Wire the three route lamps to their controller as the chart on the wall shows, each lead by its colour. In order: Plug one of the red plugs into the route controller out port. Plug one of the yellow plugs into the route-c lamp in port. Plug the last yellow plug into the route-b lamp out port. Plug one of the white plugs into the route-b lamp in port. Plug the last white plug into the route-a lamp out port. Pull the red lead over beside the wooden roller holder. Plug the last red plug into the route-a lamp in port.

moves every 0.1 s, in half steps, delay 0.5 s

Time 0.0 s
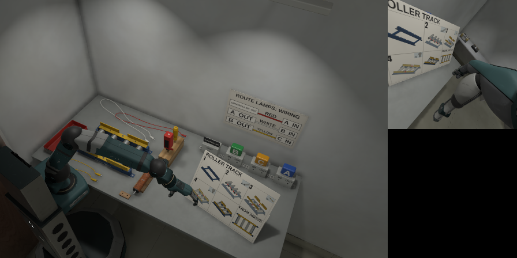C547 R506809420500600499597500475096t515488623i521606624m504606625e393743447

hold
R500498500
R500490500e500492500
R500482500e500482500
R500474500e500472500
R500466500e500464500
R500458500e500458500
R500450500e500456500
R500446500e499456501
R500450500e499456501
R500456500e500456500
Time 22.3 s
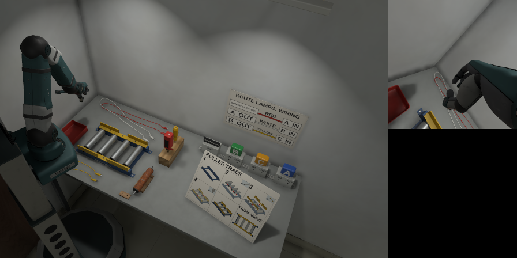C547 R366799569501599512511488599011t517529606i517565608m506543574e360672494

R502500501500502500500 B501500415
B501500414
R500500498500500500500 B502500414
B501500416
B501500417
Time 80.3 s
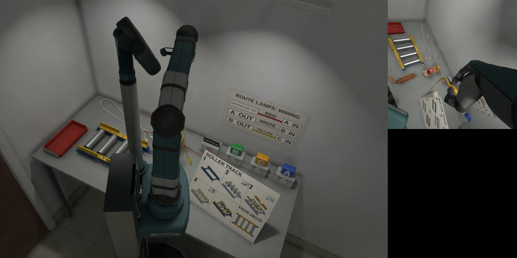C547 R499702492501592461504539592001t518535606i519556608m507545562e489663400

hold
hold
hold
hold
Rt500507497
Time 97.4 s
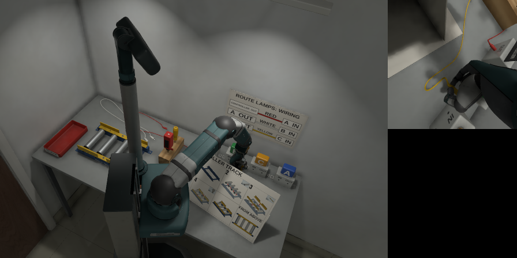C547 R590852493557579478428561534001t518535606i519555608m507545562e544726455

hold
hold
hold
hold
hold
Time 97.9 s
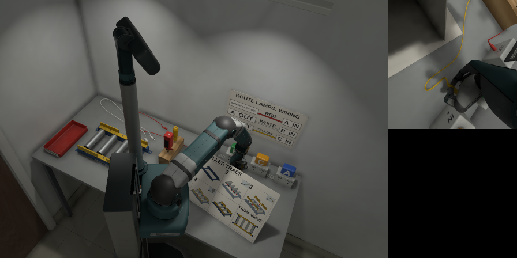C547 R590852493557579478428561534001t518535606i519555608m507545562e544726455

hold
Rt500513494
hold
hold
hold
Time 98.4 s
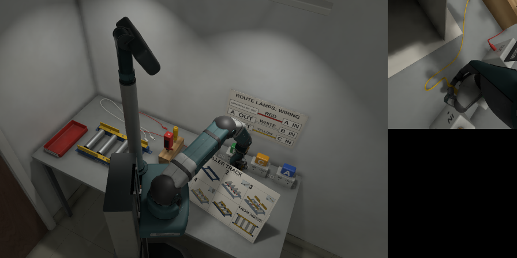C547 R590852493557579478428561534001t518535606i519555608m507545562e544726455

hold
hold
hold
hold
hold
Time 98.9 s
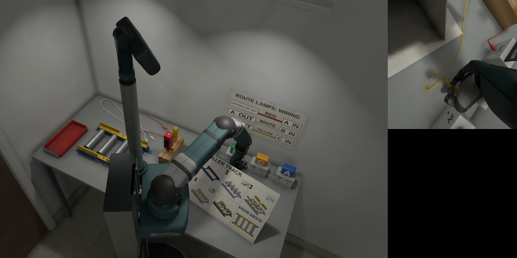C547 R590852493557579478428561534000t517535606i519555608m507545562e544726455

hold
hold
hold
hold
hold
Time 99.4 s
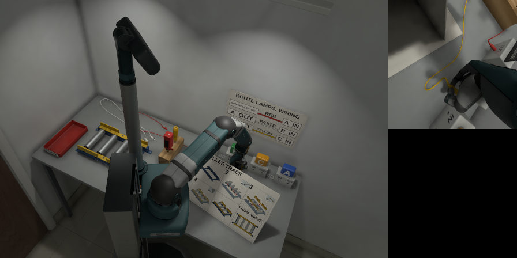C547 R590852493557579478428561534000t517535606i519555608m507545562e544726455

hold
hold
hold
hold
hold
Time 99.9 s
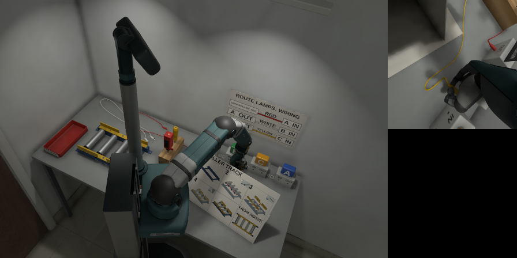C547 R590852493557579478428561534000t517535606i519555608m507545562e544726455

hold
hold
hold
hold
hold
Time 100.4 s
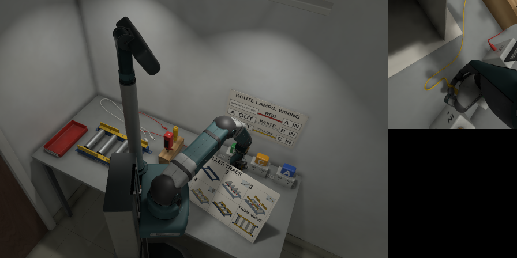C547 R590852493557579478428561534000t517535606i519555608m507545562e544726455

hold
hold
hold
hold
hold
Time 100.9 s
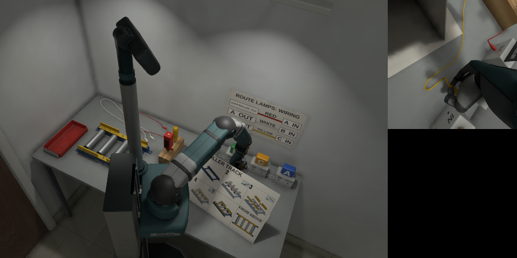C547 R590852493557579478428561534000t517535606i519555608m507545562e544726455

hold
hold
hold
hold
hold
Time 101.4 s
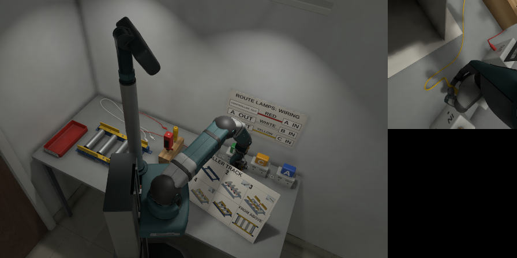C547 R590852493557579478428561534000t517535606i519555608m507545562e544726455

hold
hold
hold
hold
hold
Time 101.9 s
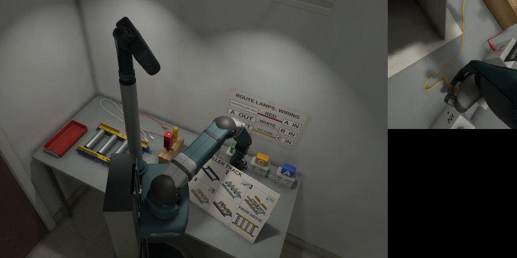C547 R590852493557579478428561534000t517535606i519555608m507545562e544726455

hold
hold
hold
hold
hold
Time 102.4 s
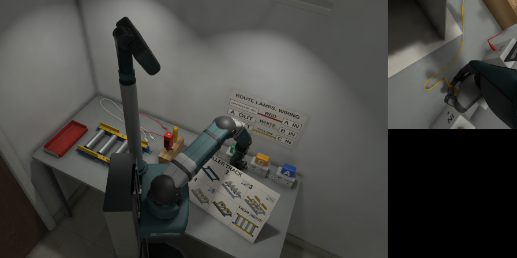C547 R590852493557579478428561534000t517535606i519555608m507545562e544726455

hold
hold
hold
hold
hold
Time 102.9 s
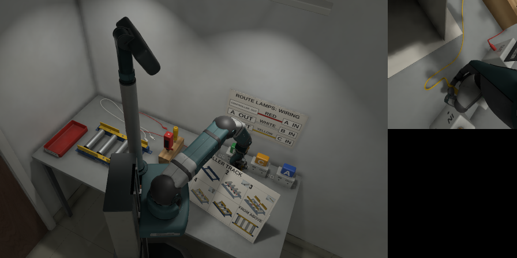C547 R590852493557579478428561534000t517535606i519555608m507545562e544726455

hold
hold
hold
hold
hold
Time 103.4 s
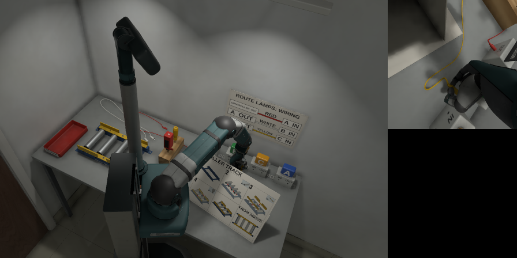C547 R590852493557579478428561534000t517535606i519555608m507545562e544726455

hold
hold
hold
hold
hold
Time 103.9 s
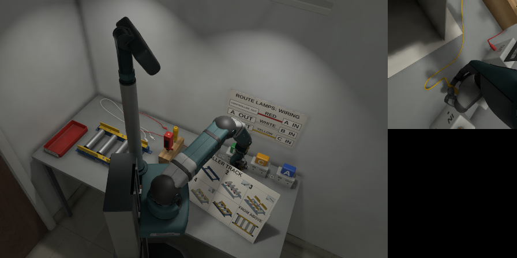C547 R590852493557579478428561534000t517535606i519555608m507545562e544726455

hold
hold
hold
hold
hold
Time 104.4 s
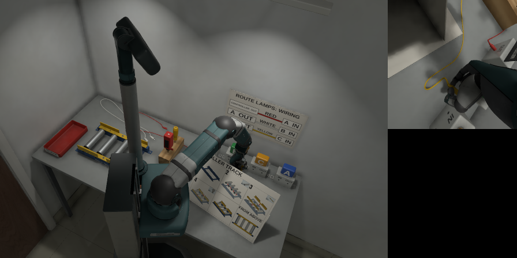C547 R590852493557579478428561534000t517535606i519555608m507545562e544726455

hold
Rt502512495
hold
hold
hold
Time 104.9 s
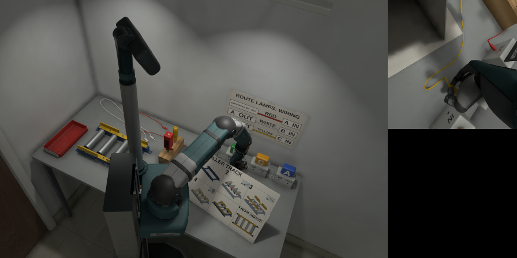C547 R590852493557579478428561534000t517535606i519555608m507545562e544726455

hold
hold
hold
hold
hold
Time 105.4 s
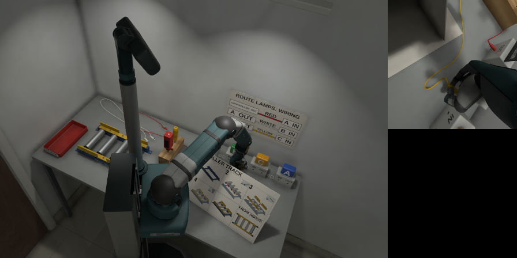C547 R590852493557579478428561534000t518535606i519555608m507545562e544726455

hold
hold
hold
hold
hold
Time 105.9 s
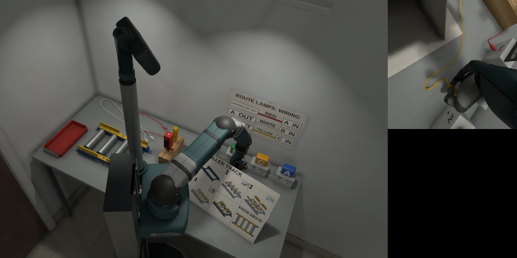C547 R590852493557579478428561534000t518535606i519555608m507545562e544726455

hold
hold
hold
hold
hold
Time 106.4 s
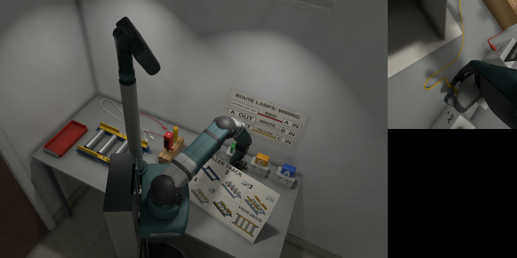C547 R590852493557579478428561534000t518535606i519555608m507545562e544726455

hold
hold
hold
hold
hold
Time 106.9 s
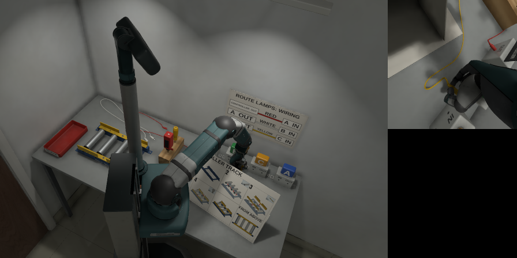C547 R590852493557579478428561534000t518535606i519555608m507545562e544726455

hold
hold
hold
hold
hold
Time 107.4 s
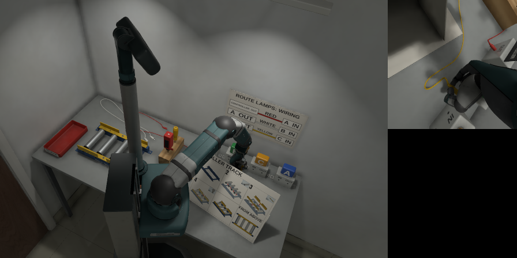C547 R590852493557579478428561534000t518535606i519555608m507545562e544726455

hold
hold
hold
hold
hold
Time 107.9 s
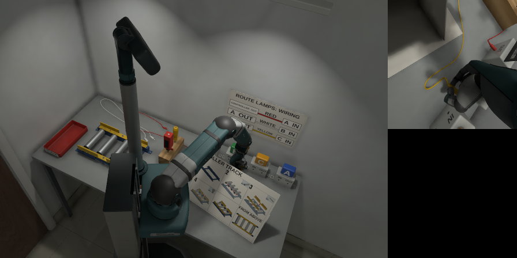C547 R590852493557579478428561534000t518535606i519555608m507545562e544726455

hold
hold
hold
hold
hold
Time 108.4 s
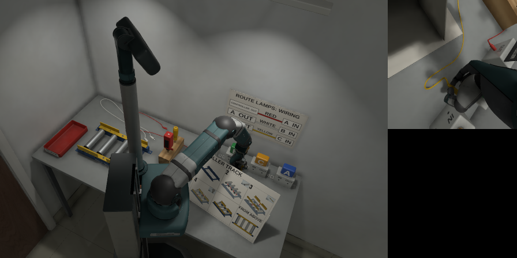C547 R590852493557579478428561534000t518535606i519555608m507545562e544726455

hold
R501500498
R509502495500502500500
R519506493
R529510490
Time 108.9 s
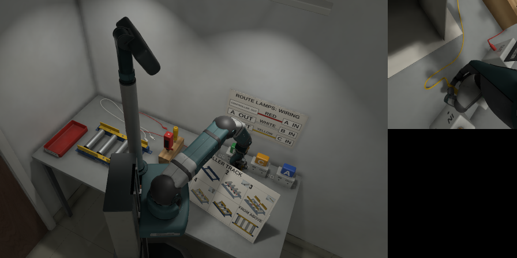C547 R590852493557579478428561534000t518535606i519555608m507545562e544726455

R537514487500502500500
R542520487
R541524488500502500500
R536526490500502500500
R527526495
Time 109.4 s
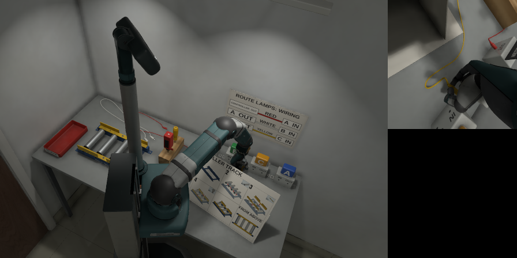C547 R592853493557579478429561534000t518535606i519555608m507545562e545727455

R518522500
R510516502500500500500
R506508505
R505502509
R504500511
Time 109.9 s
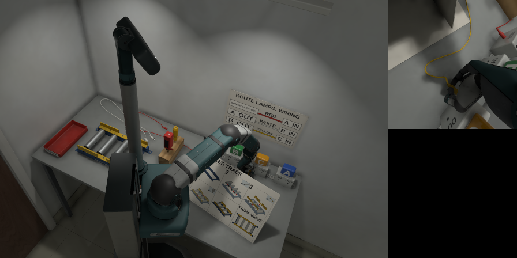C547 R602858490556579476429561535000t518535606i519555608m507545562e549736452

R503500508
R504500506500498500500
R504500506
R503500508
R505498509
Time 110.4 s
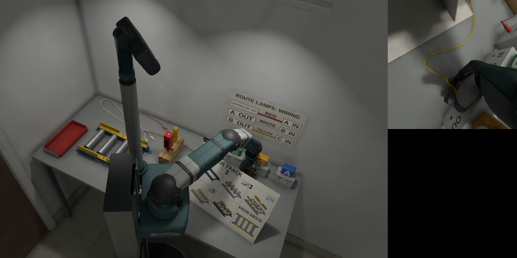C547 R605862490556579476429561536000t518535606i519555608m507545562e551742452

R505498509
R504500506
R504500506
hold
hold
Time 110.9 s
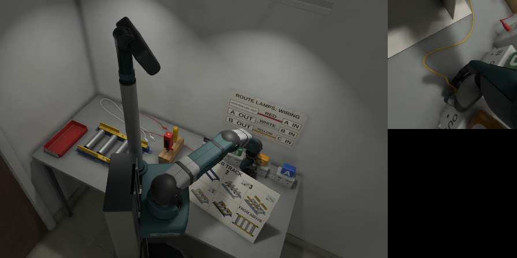C547 R606862493556579476429561535000t518535606i519555608m507545562e550744452

hold
hold
hold
hold
hold
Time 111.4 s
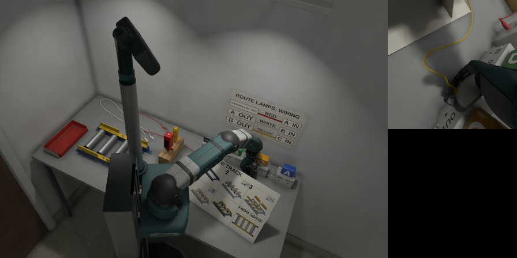C547 R606862494556579476429561535000t519535607i519555608m507545562e550746453

hold
hold
hold
hold
hold
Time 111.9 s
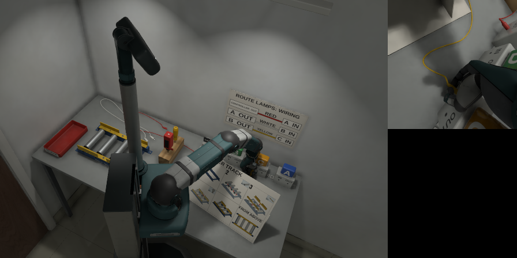C547 R606862494556579476429561535000t519535607i519555608m507545562e550745453

Rt499512494
hold
hold
hold
hold
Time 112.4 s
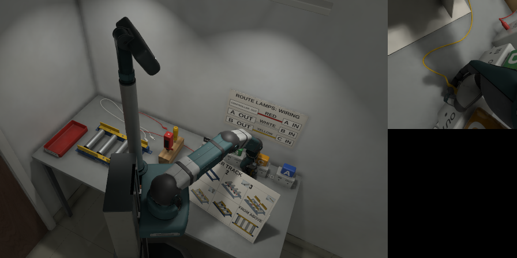C547 R606862494556579476429561535000t519535607i519555608m507545562e550745453

hold
hold
hold
hold
hold
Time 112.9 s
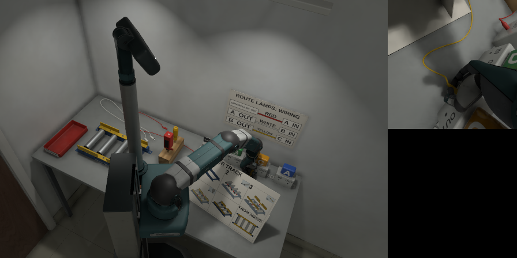C547 R606862494556579476429561535000t519535606i519555608m507545562e550745453

hold
hold
hold
hold
hold
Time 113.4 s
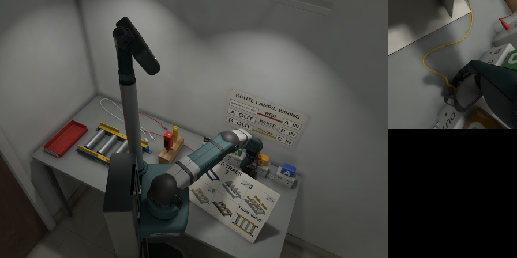C547 R606862494556579476429561535000t519535606i519555608m507545562e550745453

Rt500514493i504485489
R504498506500498500500t500517491i504483487
R505498509500494500500
R506496510501490498500
R506494510501488498500
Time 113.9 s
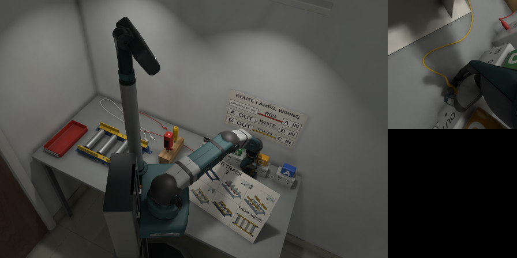C547 R606862494556579476429561535000t519535606i519555608m507545562e550745453

R506492510501486498500
R506494510501486498500
R506494512
R506494512501496498500
R507494514
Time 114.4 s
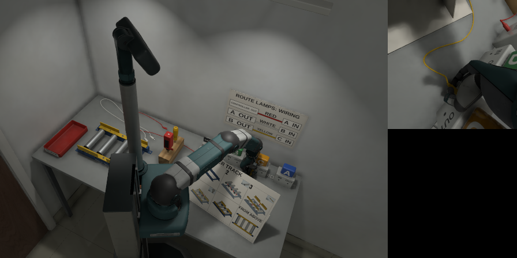C547 R607862494557579479428561532000t519535606i519555608m507545562e550746453

hold
hold
R505496509
hold
hold
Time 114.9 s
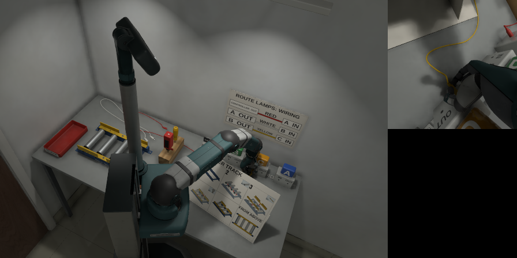C547 R607861495560579484426562526000t519535606i519555608m507545562e550744453

hold
hold
R503496504
R499496497
R497496492
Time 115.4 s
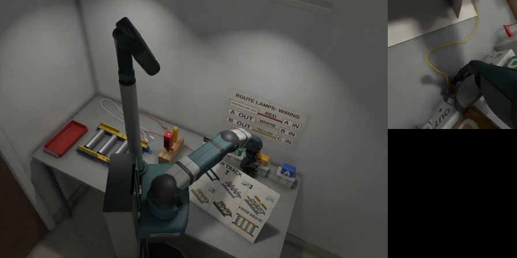C547 R607861495560579484426562526000t519535606i519555608m507545562e550745453

R495496491
hold
R496500494
hold
hold
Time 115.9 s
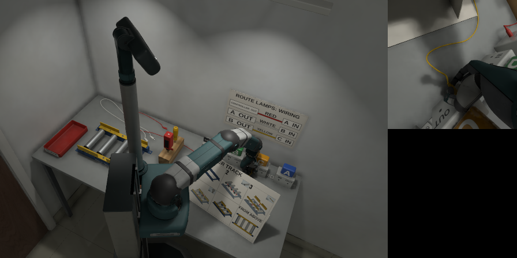C547 R607861495560578485426562526000t519535606i519555608m507545562e550744453

hold
R498498499500500500500
hold
hold
hold
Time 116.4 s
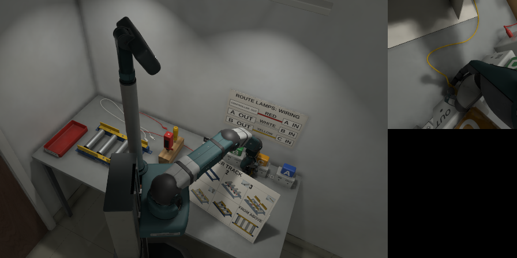C547 R607860495560578485426562526000t517535606i519556608m507545562e550743453

R500500500
hold
hold
R498498499
Rt501512495i503487491
Rt500503499i501496498
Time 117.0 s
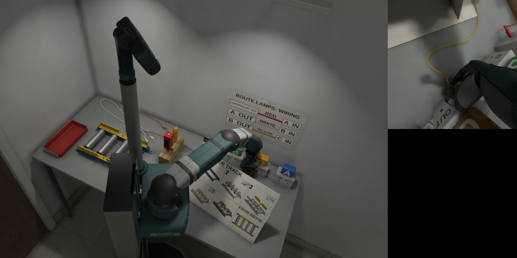C547 R607860495560578484426562526000t517536606i519556608m507545562e550743453

Rt500499500i500501500
Rt500496501i500503500
Rt500495501i499506499m500500501
Rt500492501i499509499m500499505
Rt500496499i499507499m500499506
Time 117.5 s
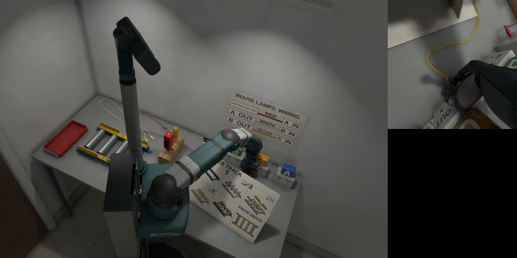C547 R607860495560578484426562526000t517535607i519556608m507545562e550743453

Rt501500499i500503500m500500506
Rm499500506
Rt500501499m499499505
Rm500499504
hold
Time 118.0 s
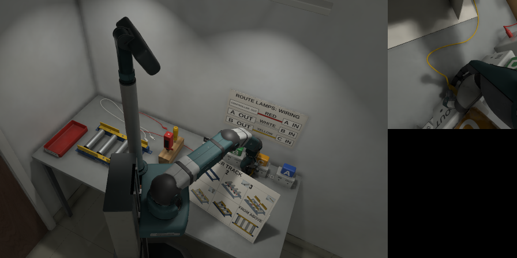C547 R607860495560578485426562526012t517528608i518564608m507544566e550743453

hold
R489484495t500494501i499506500
R475466488
R462444486500506500500t499495500
R455434488502514501500
R445438490503524499500
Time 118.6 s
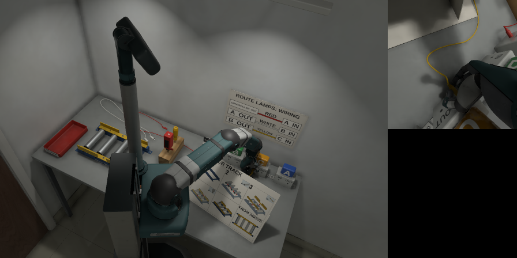C547 R607860495560578485426562526011t517529606i518566608m506543574e550743453

R438448491504532500500
R435456492504536500500
R437462492504536500500
R439468493504534500500
R439470493504534502500
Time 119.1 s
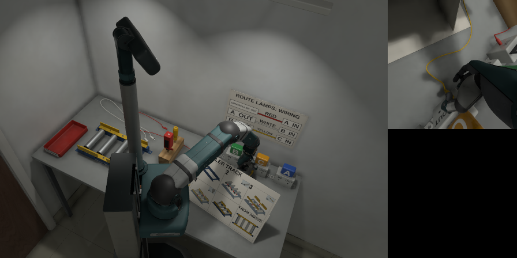C547 R600850492560578483427562530020t517523607i517571608m506543574e547728452

R439472493504536502500
R442474492505534503500
R445476494505532503500
R452480495504528502500
R462486495504522502500
